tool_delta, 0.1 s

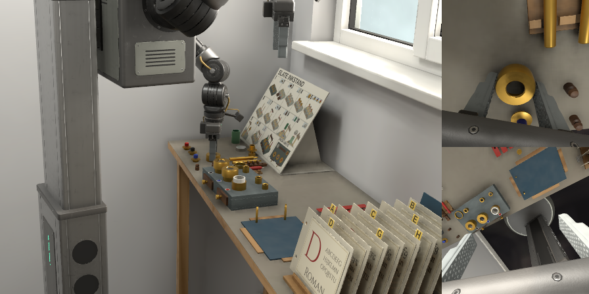R 151 244 1581, 0 100 0, 2 0 -100, 110. L -8 682 2059, 0 100 0, -6 0 -100, 48. Base. Camera 701, 1 30 95, 100 -3 0

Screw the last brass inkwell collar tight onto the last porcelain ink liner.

R500500500 L500500496500500499494 B500500500
